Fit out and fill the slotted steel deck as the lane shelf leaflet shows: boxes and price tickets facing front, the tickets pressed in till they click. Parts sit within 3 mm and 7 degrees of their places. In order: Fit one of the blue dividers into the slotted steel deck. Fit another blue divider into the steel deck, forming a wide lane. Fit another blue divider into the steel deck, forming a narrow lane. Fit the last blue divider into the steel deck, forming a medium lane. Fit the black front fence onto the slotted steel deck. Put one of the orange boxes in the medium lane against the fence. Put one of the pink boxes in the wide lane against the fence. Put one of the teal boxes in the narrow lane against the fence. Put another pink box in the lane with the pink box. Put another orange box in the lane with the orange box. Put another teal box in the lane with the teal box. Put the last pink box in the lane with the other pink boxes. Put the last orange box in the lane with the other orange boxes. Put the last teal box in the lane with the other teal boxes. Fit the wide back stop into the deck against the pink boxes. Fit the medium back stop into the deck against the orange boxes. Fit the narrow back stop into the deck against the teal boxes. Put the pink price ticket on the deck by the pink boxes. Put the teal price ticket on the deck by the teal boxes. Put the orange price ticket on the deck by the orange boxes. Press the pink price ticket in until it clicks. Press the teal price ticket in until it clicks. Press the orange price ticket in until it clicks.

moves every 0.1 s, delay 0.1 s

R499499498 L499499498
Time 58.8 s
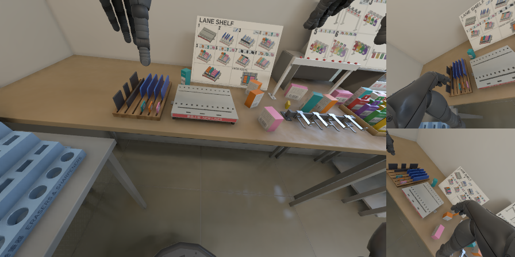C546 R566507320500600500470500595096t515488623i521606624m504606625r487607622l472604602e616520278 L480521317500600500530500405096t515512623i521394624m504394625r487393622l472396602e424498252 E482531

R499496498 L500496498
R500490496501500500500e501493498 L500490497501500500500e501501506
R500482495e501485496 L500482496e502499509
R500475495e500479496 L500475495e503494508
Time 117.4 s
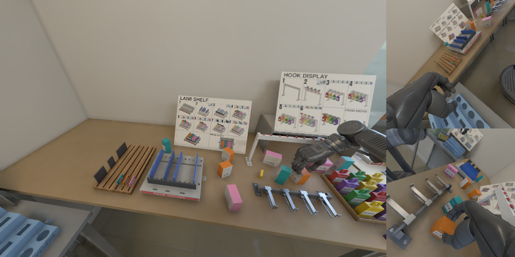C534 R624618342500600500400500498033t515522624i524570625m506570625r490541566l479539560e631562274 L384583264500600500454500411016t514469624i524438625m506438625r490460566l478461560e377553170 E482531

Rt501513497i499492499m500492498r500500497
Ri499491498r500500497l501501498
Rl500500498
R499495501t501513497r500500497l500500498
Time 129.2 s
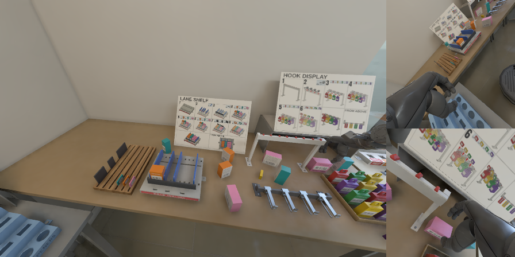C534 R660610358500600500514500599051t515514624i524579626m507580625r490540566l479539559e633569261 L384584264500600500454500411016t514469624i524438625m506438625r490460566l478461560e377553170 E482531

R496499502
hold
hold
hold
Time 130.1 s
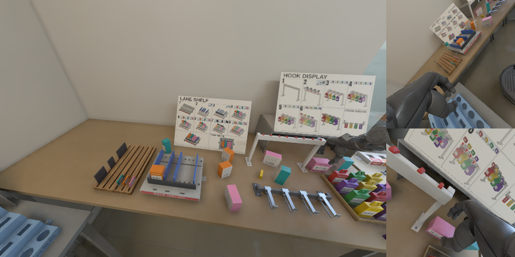C534 R660614358499600500514500599051t515514624i524579626m507580625r490540566l479539559e633569262 L384584264500600500454500411016t514469624i524438625m506438625r490460566l478461560e377553170 E482531

R499513501t500504500i500497500m500497500
R499506501t500509500i500491500m500491500
Rt500512500i500488500m500488500
Rt500511500i500489500m500488500
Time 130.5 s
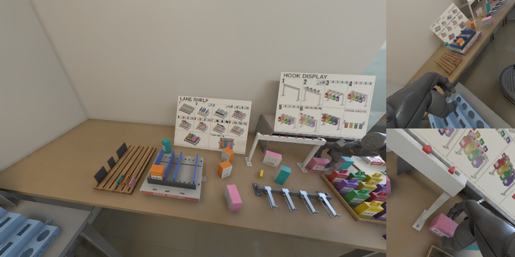C534 R660620358499600500514500599044t515517624i524576626m507577625r490540566l479539559e633569261 L384584264500600500454500411016t514469624i524438625m506438625r490460566l478461560e377553170 E482531

Rt500502499i499499499m500499499
Rt501508498i499497499m499498498r500501498l500501498
Rt501514496i499495498m499496497r500500497l501500497
Rl501500497
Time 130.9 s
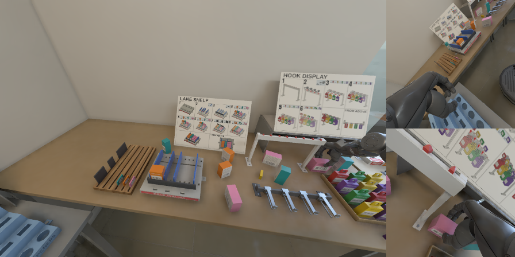C534 R660620358499600500514500599033t515523624i524570625m506570625r490540565l479539559e633569261 L384584264500600500454500411016t514469624i524438625m506438625r490460566l478461560e377553170 E482531

Ri499492498m500493498r500500497l501501497
Rr500500497l501500497
Rl500500498
Rm500494499r500500497l500500498
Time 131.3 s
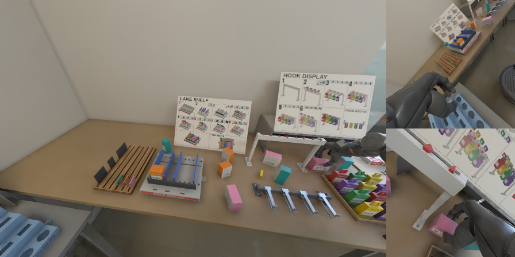C534 R660620358499600500514500599030t515524624i524570625m506570625r490540561l479540555e633569261 L384584264500600500454500411016t514469624i524438625m506438625r490460566l478461560e377553170 E482531

hold
hold
Rr500501498l500501498
hold
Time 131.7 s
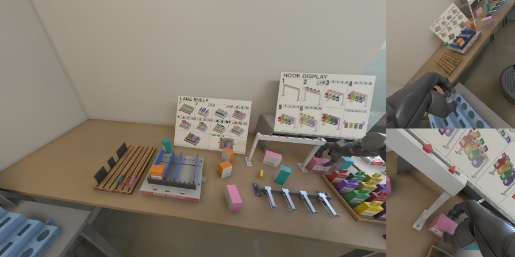C534 R660620358499600500514500599030t515524624i523569625m506570625r490541558l479540552e633569261 L384584264500600500454500411016t514469624i524438625m506438625r490460566l478461560e377553170 E482531

R499499500
Rm500494498r499501499l500501499
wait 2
R499495501r500502499
R499489501
R499480501
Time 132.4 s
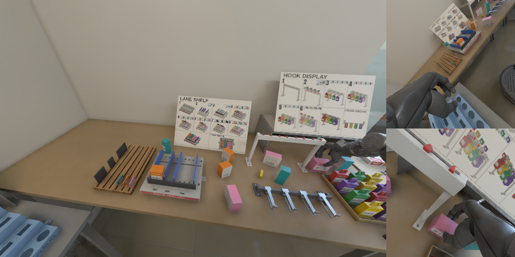C534 R660620358499600500514500599030t515524624i523569625m506569625r490542556l478541551e633569261 L384584264500600500454500411016t514469624i524438625m506438625r490460566l478461560e377553170 E482531

R499470501
R499455500
R499441501
R498433501
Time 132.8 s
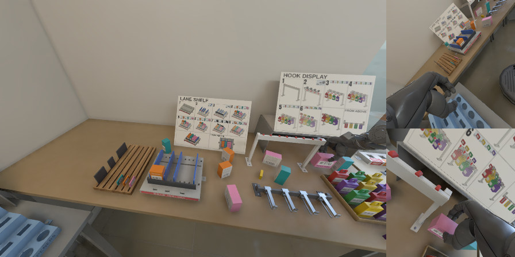C534 R660606358500600500514500599030t515524624i523569625m506569625r490543556l478541551e633568262 L384584264500600500454500411016t514469624i524438625m506438625r490460566l478461560e377553170 E482531

R498431501
R499431501
R497431500
R486441498
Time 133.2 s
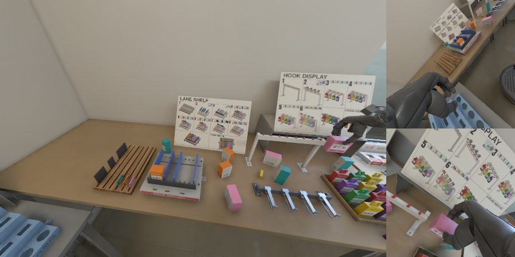C534 R660582358499600500514500599030t515524624i523569625m506569625r490543556l478541551e632563268 L384584264500600500454500411016t514469624i524438625m506438625r490460566l478461560e377553170 E482531

R472453497
R454472494
R441487492e503509490
R433497490e503512488
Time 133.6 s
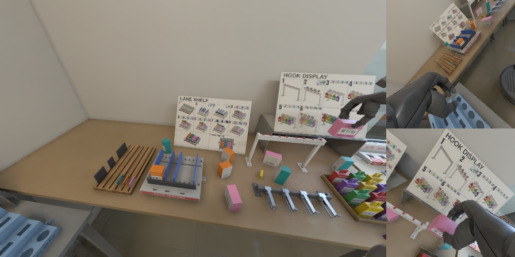C534 R650563357500600500514500599030t515524624i523569625m506569625r490543556l478541551e631560273 L384584264500600500454500411016t514469624i524438625m506438625r490460566l478461560e377553170 E482531

R431499490e502510493 Le499503501
R430500491
R430499491
R431501491t500513498i500494499
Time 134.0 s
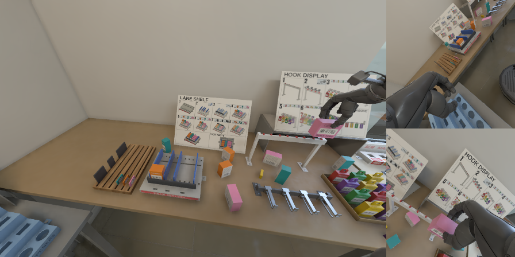C534 R621562352500600501514499599030t515524624i523569625m506569625r490543556l478541551e632562269 L384583264500600500454500411016t514469624i524438625m506438625r490460566l478461560e377553170 E482531

R430500490
R429500490
R430500491
R431500491
